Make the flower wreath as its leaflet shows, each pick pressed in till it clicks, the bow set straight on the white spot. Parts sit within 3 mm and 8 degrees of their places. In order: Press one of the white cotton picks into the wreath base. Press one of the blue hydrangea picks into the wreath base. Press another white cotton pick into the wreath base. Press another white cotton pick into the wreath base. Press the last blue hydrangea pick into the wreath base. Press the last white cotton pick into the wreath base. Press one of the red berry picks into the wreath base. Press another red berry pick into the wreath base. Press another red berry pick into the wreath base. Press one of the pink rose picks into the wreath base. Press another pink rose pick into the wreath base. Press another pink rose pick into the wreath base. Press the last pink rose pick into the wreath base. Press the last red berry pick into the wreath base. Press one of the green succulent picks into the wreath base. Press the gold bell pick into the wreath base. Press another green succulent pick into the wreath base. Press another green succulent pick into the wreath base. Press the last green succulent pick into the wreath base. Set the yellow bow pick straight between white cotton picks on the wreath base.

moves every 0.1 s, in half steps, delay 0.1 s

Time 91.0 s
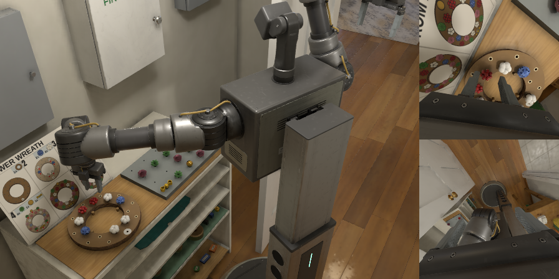C538 R631636563490599496560503420110e571585571 L384772527500600500596500471043e400676474

L566500596
L564500595
L565498598
L564500595
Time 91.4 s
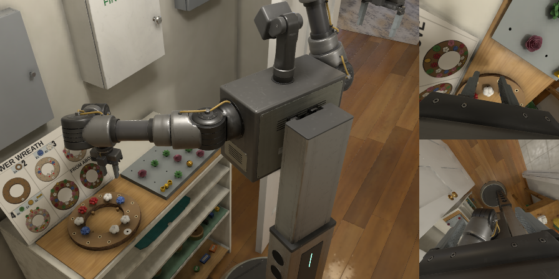C538 R631636563490599496561503420110e571585570 L396772546500600500596500471043e399676492

L564500595e517502595
L564500595
L566498596
L564498595
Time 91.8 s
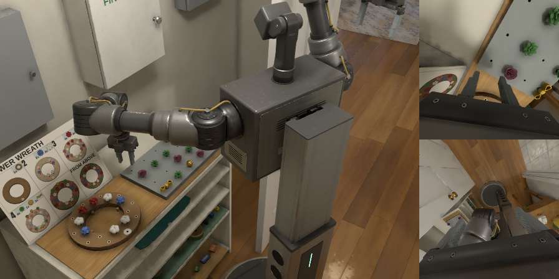C538 R631637563490599496561503420110e571585570 L409772565500600500596500471043e403677510

L564500595
L563500597
L564500595e554502595
L565500598e561500597
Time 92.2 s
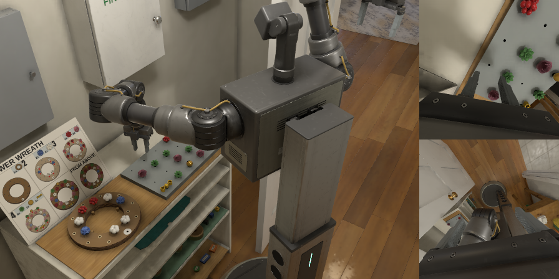C538 R631636563490599496561503420110e571585569 L422772584500600500596500471043e410679530

L564502595
L564508595
L558514586
L550520574
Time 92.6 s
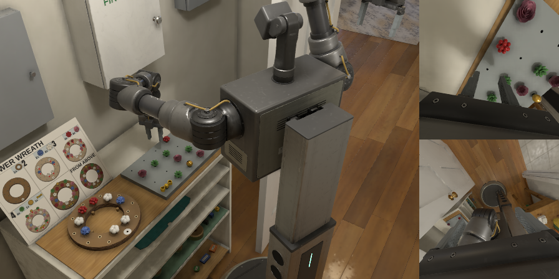C538 R631637563490599496560503420110e571585570 L434773603500600500596500471043e424680548

L536524553
L520524531
L509518514
hold
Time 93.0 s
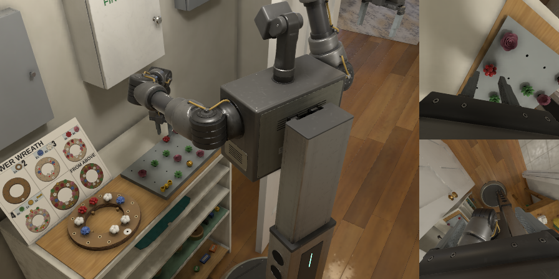C538 R631637564490599496561503420110e571585570 L442777615500600500596500471043e436684559

hold
hold
hold
L500522500
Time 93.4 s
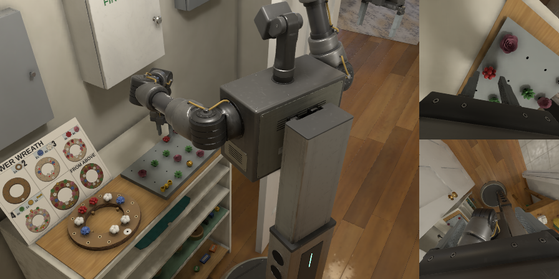C538 R631636563490599496561503420110e571585570 L443778615500600500596500471043e437685560

L500542500
L500546498
L500530500
L500514502
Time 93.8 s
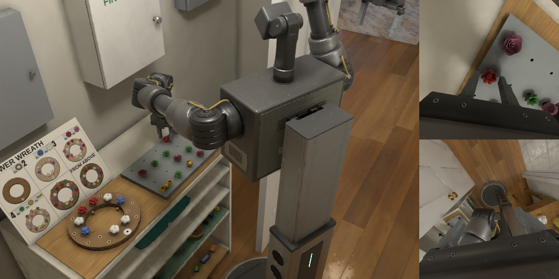C538 R631637563490599496560503420110e571585570 L443785615500600500596500471043e438689560

hold
hold
L500500498500500500460
L500500498500500500460
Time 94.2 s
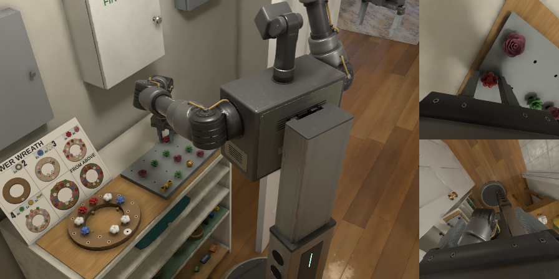C538 R631637563490599496561503420110e571585570 L443786615500600500596500471043e439691561

L500500500500500500460
hold
L500500500500500500490
L500500500500500500490
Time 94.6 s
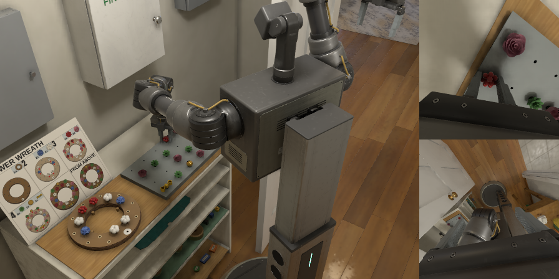C538 R631637563490599496561503420110e571585570 L443786615500600500596500471033e439691561

L500496500500500500490
L500480500
L498460498
L495438487e468452485
L488424469e451440469
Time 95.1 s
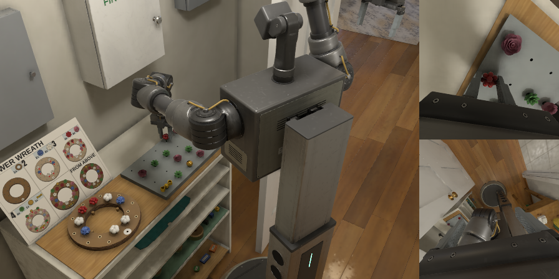C538 R631637564490599496561503420110e571585570 L442781615500600500596500471033e438688560

L474428437e430434446
L463444413e420442426
L455468392
L454486388
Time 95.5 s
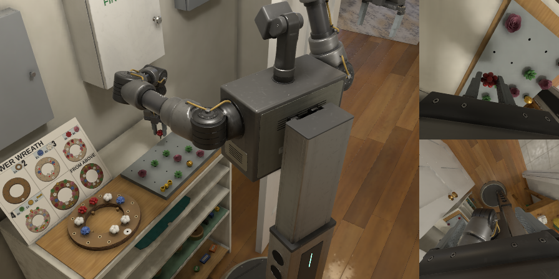C538 R631637563490599496560503420110e571585571 L437768602499600501596501471033e425676550

L453496386
L454498390
L454498388
L454500386e453492392
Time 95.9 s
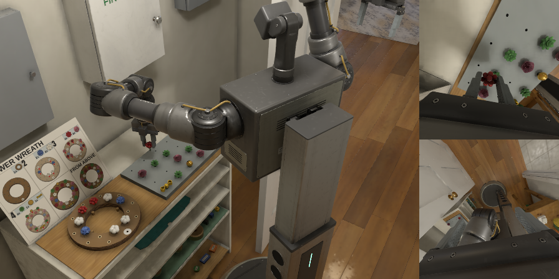C538 R631636563490599496560503420110e571585571 L428767580500600500596500471033e410674530

L454500386e460490391
L454500386
L454500388
L454500390
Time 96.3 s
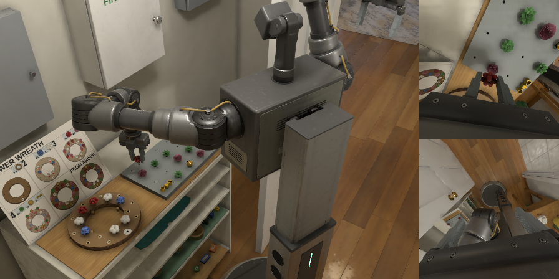C538 R631636563490599496561503420110e571585571 L419767557500600500596500471033e402673508

L456500391
L456500391
L454500388
L453500386
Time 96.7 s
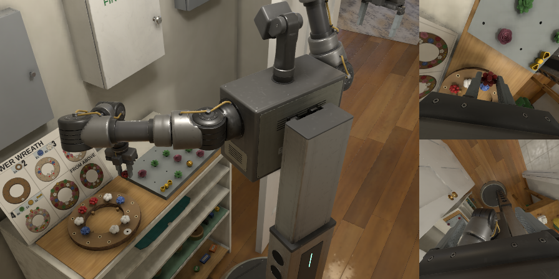C538 R631636563490599496561503420110e571585571 L410767535500600500596500471033e399673484

L454500388
L456500389
L454500388
L454500388
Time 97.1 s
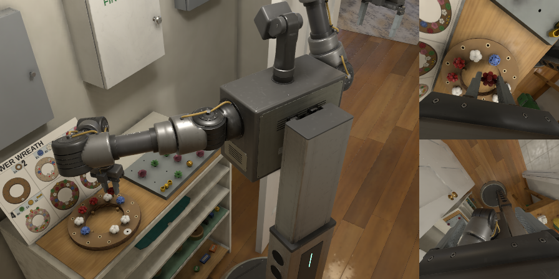C538 R631636563490599496561503420110e571585571 L401767513500600500596500471033e402674460

L454500390
L454502388
L456512389
L459524395
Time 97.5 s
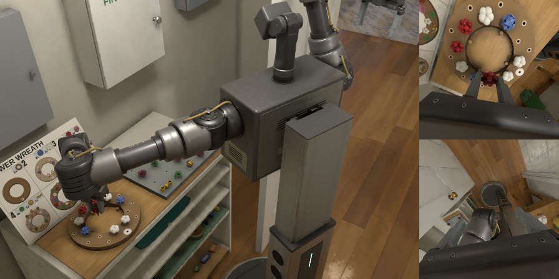C538 R631636563490599496561503420110e571585571 L391768490500600500596500471033e410676440

L465538415
L474546439
L486542468
L494532489
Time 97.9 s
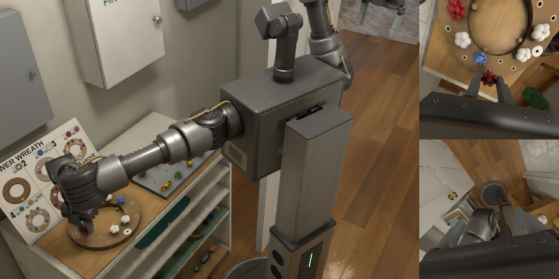C538 R631636563490599496561503420110e571585571 L385776474500600500596500471033e416677432

L500518500
L500506500
hold
hold
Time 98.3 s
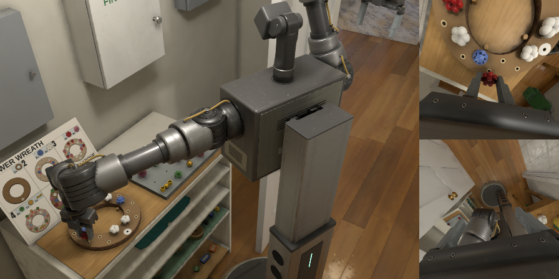C538 R631636563490599496561503420110e571585571 L385779474500600500596500471033e415677432

hold
hold
L502500502
hold
hold
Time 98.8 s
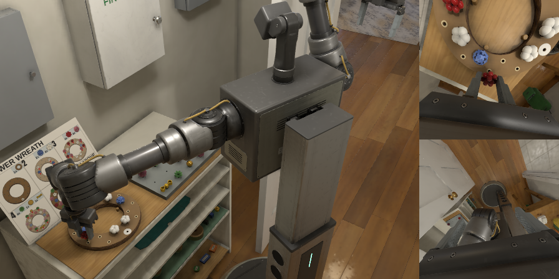C538 R631636563490599496561503420110e571585571 L385779474500600500596500471033e415677432

hold
L500502500
L500506500
L502510500
L502512500
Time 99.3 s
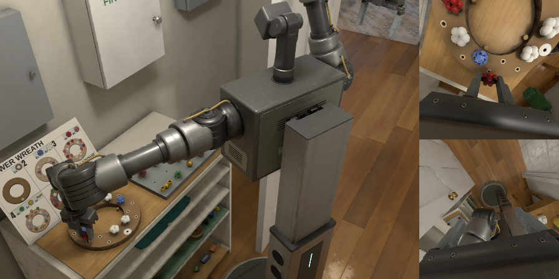C538 R631636563490599496561503420110e571585571 L385780474500600500596500471033e415677433

L500512502
L500512500
L500512500
L500514502
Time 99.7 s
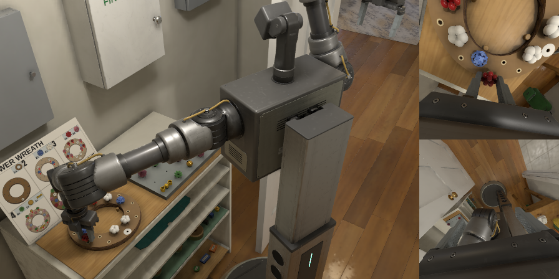C538 R631636563490599496561503420110e571585571 L385782474500600500596500471033e414677434

L500512502
L502512502
L502512500
L502512500
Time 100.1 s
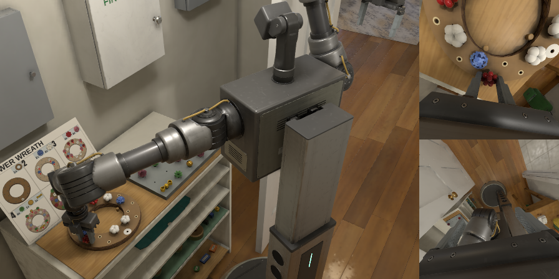C538 R631636563490599496561503420110e571585571 L385785474500600500596500471033e413678435

L500510502
L502510502
L498502500
L500502502
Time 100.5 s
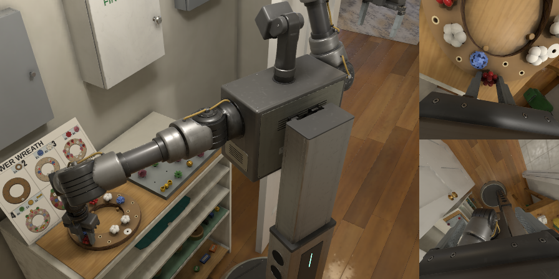C538 R632637563490599496561503420110e571585571 L385785474500600500596500471033e413678436

hold
hold
hold
hold
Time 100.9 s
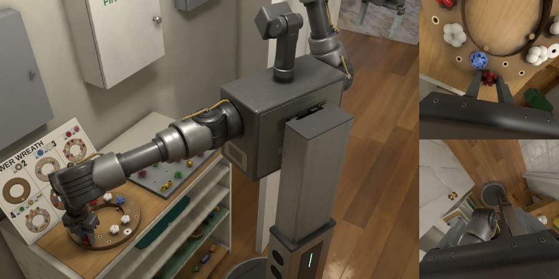C538 R631637563490599496561503420110e571585571 L385785474500600500596500471033e413678435

L500500500
hold
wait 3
L500500502500500500514
L500500502500500500510
